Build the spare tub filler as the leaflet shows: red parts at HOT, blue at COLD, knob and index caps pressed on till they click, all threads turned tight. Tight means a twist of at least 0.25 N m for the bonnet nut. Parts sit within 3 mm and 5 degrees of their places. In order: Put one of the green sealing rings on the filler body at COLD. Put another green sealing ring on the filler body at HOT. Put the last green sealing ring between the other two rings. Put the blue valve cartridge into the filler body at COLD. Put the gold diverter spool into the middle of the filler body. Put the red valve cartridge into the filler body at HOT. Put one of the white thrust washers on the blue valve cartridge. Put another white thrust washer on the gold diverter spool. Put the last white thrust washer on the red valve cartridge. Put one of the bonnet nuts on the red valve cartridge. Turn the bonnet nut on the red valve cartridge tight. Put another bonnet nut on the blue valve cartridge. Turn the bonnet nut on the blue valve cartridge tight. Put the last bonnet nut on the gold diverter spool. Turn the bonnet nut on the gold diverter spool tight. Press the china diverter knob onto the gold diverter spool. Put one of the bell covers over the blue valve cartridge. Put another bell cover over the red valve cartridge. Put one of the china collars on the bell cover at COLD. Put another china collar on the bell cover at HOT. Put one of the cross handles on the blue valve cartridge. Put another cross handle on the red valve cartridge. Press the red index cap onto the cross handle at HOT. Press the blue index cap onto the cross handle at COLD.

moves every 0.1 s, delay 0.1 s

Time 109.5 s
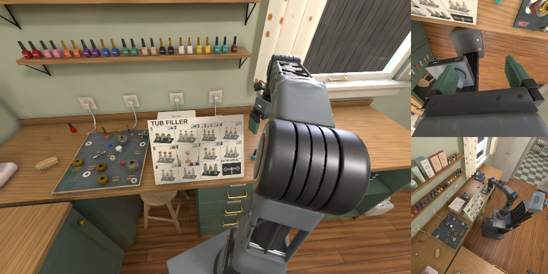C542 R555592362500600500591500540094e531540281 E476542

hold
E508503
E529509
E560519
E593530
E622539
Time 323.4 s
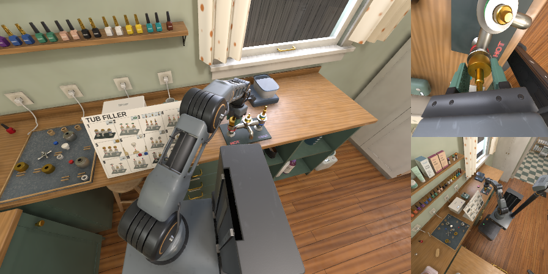C552 R540656397499600500556500417044e502573328 E405552

R500500499499560500500
R500500499499561500500
R500500499499560500500
R500500499499560500500
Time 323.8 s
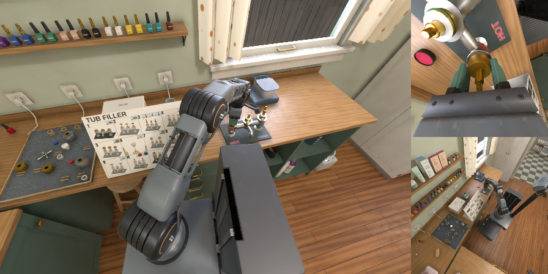C552 R540656397499600500471500404044e502573328 E405552

R500500499499560500500
R500500499499560500500
R500500499499560500500
R500500499499560500500
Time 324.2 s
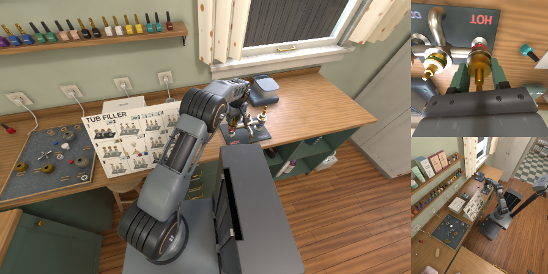C552 R540656397500600500407499462044e502573328 E405552

R500500499500556500510
R500500499500536500509
R500500499500514500500
hold
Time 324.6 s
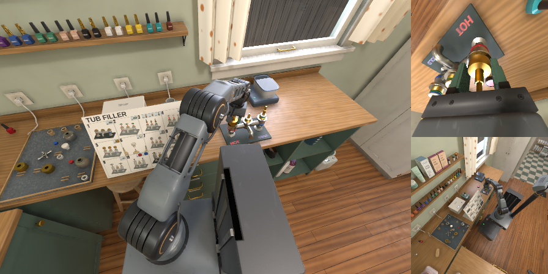C552 R540656397500600500403500526043e502573328 E405552

R500499500
hold
hold
hold
R500500500500478500500
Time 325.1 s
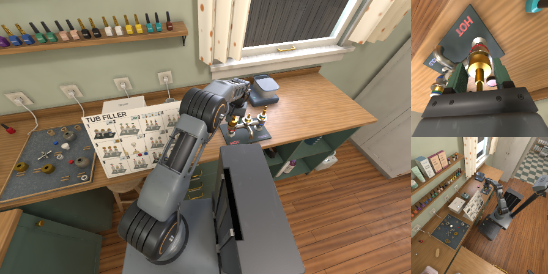C552 R540656397499600500404500526052e502573329 E405552

R500500500500456500500
R500500500500447500500
R500500500500447500500
R500500500500447500500
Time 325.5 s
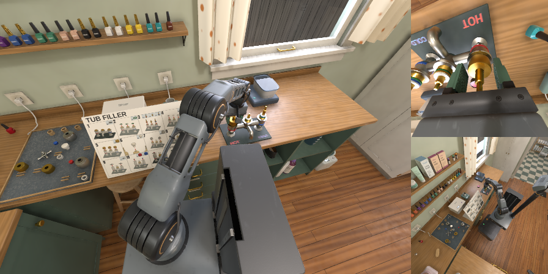C552 R540656397500600499403500476053e502574329 E405552

R500500500500447500500
R500500499500447500500
R500500499500447500500
R500500500500447500500
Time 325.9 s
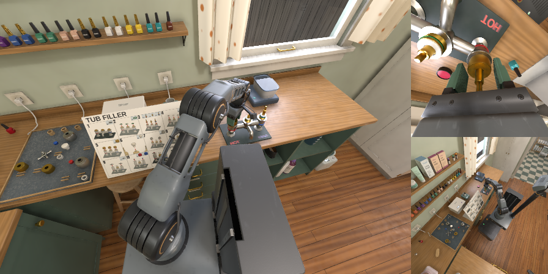C552 R540656397500600500448500414053e502573328 E405552

R500500500500447500500
R500500500499447501500
R500500500499448500500
R500500500500447500500
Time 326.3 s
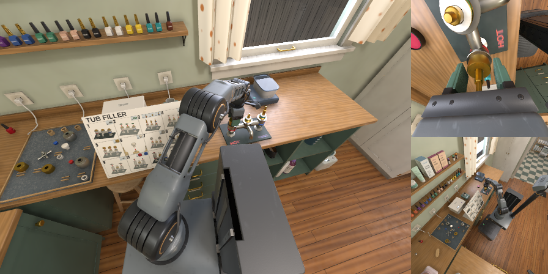C552 R540656397500600499524499403053e502573329 E405552

R499499500500447500500
R500499500500447501500
R500500500500451501480
R500500500500469500500
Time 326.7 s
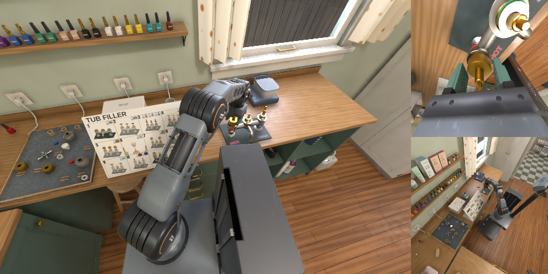C552 R540656397499600499586500449053e502574329 E405552

R500500500
R500500500500498500500
hold
hold
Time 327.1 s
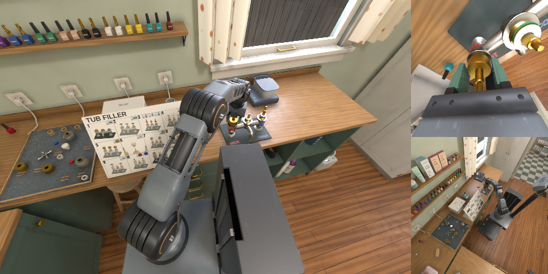C552 R540656397499600499597500474044e502574329 E405552

R500500499500504500500
R500500499500522500500
R500500500500541500500
R500500499500550500500
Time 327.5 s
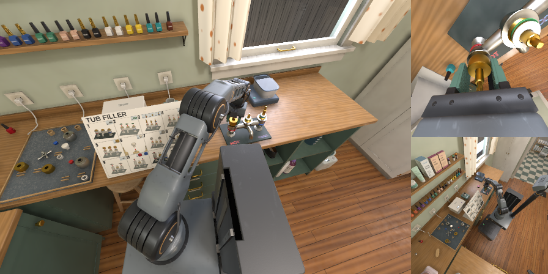C552 R540656396499600499592500462044e502573328 E405552

R500500499500551500500
R500500499500552500500
R500500499500552500500
R500500499500552500500
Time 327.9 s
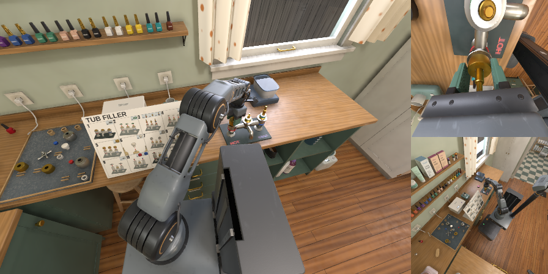C552 R540656397499600500541500409043e502573328 E405552

R500500499500552500500
R500500499499552500500
R500500499499552500500
R500500499499552500500
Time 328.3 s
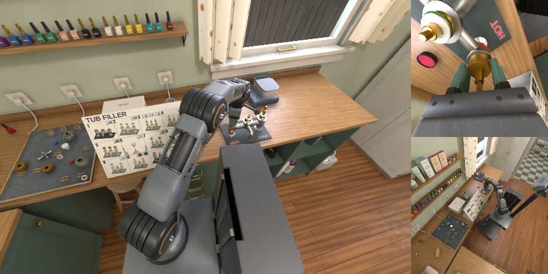C552 R540656397499600500467500406043e502573328 E405552

R500500499499548500500
R500500499499530500500
R500500499500512500500
hold
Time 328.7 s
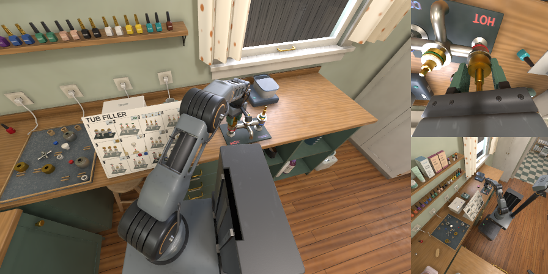C552 R540656397499600499417499444043e502574329 E405552

hold
R500500499500508500500
R500500499500515500500
R500500499500512500500
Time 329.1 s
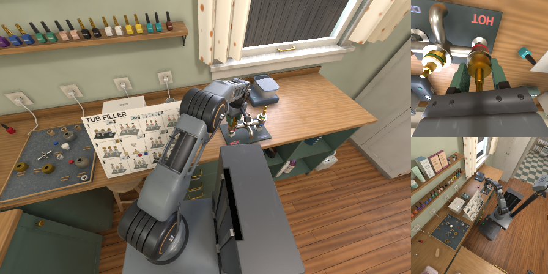C552 R540656397499600500414499448043e502574328 E405552

hold
hold
R500500500499502500512
hold
